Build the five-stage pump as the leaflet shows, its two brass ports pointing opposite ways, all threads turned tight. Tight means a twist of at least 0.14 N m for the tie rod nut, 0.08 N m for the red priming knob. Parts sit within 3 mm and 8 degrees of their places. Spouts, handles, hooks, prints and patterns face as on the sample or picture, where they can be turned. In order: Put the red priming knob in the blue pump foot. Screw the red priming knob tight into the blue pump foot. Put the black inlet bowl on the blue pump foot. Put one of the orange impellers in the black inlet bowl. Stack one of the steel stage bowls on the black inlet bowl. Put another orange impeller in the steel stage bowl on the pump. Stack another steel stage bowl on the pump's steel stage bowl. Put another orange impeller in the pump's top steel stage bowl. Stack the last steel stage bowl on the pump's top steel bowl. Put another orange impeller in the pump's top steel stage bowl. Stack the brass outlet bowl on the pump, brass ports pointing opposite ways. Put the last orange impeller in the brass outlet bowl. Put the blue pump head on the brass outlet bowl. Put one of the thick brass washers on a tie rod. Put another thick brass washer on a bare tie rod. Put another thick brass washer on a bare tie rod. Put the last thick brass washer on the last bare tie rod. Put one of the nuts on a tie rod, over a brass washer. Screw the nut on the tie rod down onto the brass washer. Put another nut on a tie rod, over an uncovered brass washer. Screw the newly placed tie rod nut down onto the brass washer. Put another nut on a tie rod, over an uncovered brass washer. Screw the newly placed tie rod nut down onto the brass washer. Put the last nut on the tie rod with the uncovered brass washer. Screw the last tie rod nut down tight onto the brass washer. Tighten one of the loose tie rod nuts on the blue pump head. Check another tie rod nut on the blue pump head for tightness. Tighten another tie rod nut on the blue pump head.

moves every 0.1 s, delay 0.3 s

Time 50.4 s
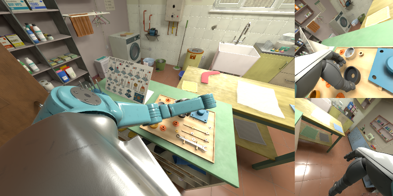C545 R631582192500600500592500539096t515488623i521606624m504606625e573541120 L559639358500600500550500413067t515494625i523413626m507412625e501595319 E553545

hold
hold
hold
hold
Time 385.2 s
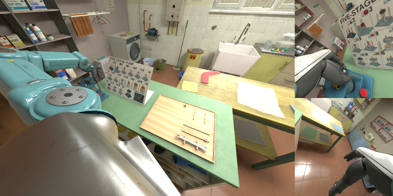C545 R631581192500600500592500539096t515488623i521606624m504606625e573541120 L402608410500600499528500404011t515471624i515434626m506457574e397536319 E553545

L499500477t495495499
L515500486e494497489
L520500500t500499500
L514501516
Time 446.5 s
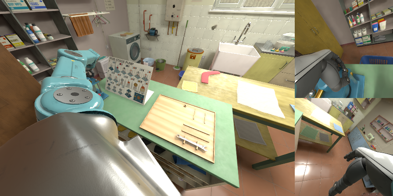C545 R631581192500600500592500539096t515488623i521606624m504606625e573541120 L382612422496597523599500516001t516465606i519442608m506457572e423547345 E553545

Lm500500497
hold
Lm500500497
hold
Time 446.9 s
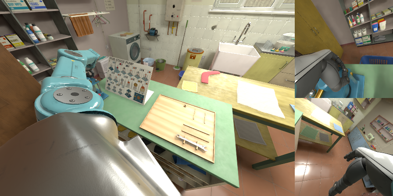C545 R631581193500600500592500539096t515488623i521606624m504606625e573541120 L382612422496597523599500516000t516464606i519441609m506457568e423547345 E553545

hold
L500501500500505500500m500499498
L500501500500510500500
L499501500500512500500
L499501500500512500500
L500501500500512500500
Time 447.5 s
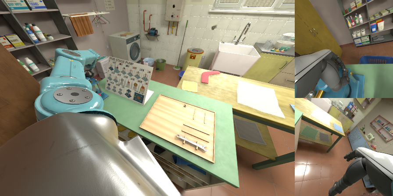C545 R631581193500600500592500539096t515488623i521606624m504606625e573541120 L382612422497597523599500512001t516464606i519441609m506456564e422547345 E553545

L500501500500512500500
L499501500500512500500
L499500500500512500500
L499500500500513500500
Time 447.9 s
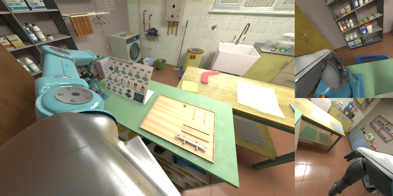C545 R631581193500600500592500539096t515488623i521606624m504606625e573541120 L382612422501597523600500494001t516464606i519441609m506456564e415543341 E553545

L499501500500513500500
L499501500500512500500
L499501500500512500500e492499493
L499500500500512500500
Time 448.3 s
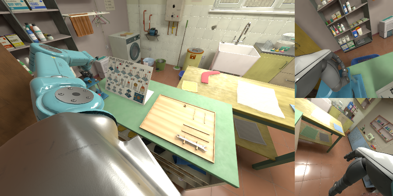C545 R631581192500600500592500539096t515488623i521606624m504606625e573541120 L382612422506597523597500476001t516464606i519441609m506456564e411540337 E553545

L499500500500511500500
L499500500500507500500
hold
hold
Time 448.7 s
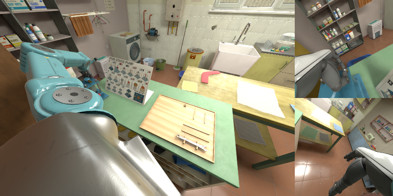C545 R631581192500600500592500539096t515488623i521606624m504606625e573541120 L382612422509597521591500459001t517464606i519441609m506456564e408539334 E553545

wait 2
Li507528476m500499499
Lt505479486i504523483
Lt502492496i501509495m500500499
L500501500t500501500i500499500m500501501
Lt500501500
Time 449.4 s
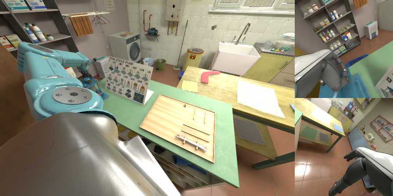C545 R631581192500600500592500539096t515488623i521606624m504606625e573541120 L382612422510597521589500455001t516464606i519441609m506456563e407539333 E553545

Lt500502500i501497500
Lt500503500i500497500
Lt500506500i500494500m500500502
Li499496499m500501506
Lt501503500m500500506
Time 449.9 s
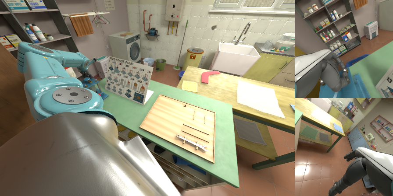C545 R631581192500600500592500539096t515488623i521606624m504606625e573541120 L382612422510597521590500456003t517466606i519440609m506456564e407539333 E553545

Lm500500506
Lm500500505
Lm500500504
hold
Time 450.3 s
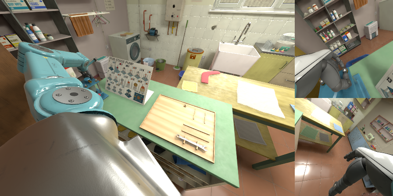C545 R631581192500600500592500539096t515488623i521606624m504606625e573541120 L382612422510597521590500455010t517471606i518435608m506457569e407539333 E553545

hold
L500491500m500500501
L500483500
L499477499
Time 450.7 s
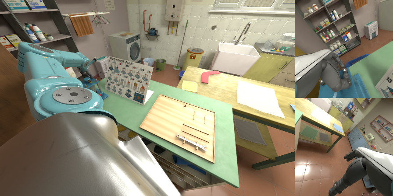C545 R631581192500600500592500539096t515488623i521606624m504606625e573541120 L382612422510597521590500455010t518471606i518435608m506456574e407539333 E553545

L499475499
L500477500
L500482500
L500490500
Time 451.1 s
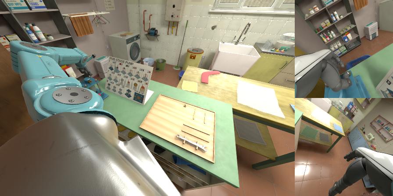C545 R631581192500600500592500539096t515488623i521606624m504606625e573541120 L382605422510597521590500456010t518471606i518435608m506457574e406537331 E553545

hold
hold
hold
L494495496
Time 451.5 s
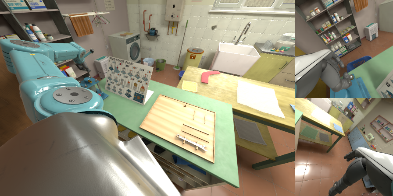C545 R631581192500600500592500539096t515488623i521606624m504606625e573541120 L382598422510597521590500455010t518471606i518435608m506457574e404535329 E553545

L487489490
L479482484
L475479481
L479482484
L485488489
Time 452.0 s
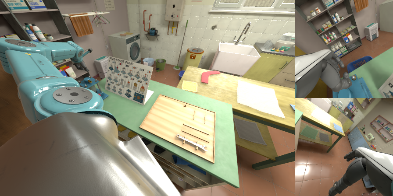C545 R631581192500600500592500539096t515488623i521606624m504606625e573541119 L379596420510597521590500455010t518471606i518435608m506457574e403533327 E553545

L492494494
hold
hold
hold
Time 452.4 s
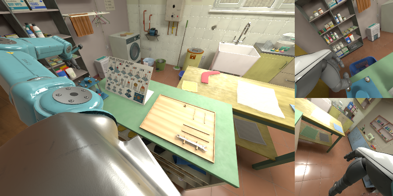C545 R631581192500600500592500539096t515488623i521606624m504606625e573541120 L370589414510597521590500455010t518471606i518435608m506457574e399530321 E553545

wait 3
B501503495
B504510481
B508519463
B511527449
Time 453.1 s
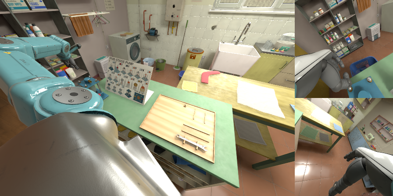C545 R631581193500600500592500539096t515488623i521606624m504606625e573541120 L370588413510597521590500455010t518471606i518435608m506457574e398530320 E553545

B512529445
B511526451
B508519465
B504509484
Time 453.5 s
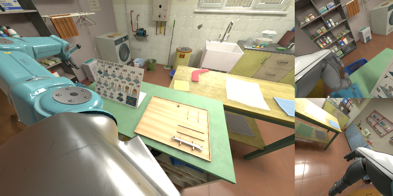C545 R631581192500600500592500539096t515488623i521606624m504606625e576541120 L370588413510597521589500455010t518471606i518435608m506457574e397530316 E553545

hold
hold
hold
hold
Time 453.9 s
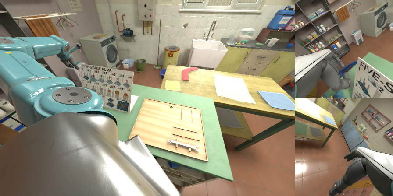C545 R631581192500600499592500539096t515488623i521606624m504606625e573541119 L370589413510597520590500456010t518471606i518435608m506457574e398530320 E553545

hold
hold
hold
L495504490498496501500
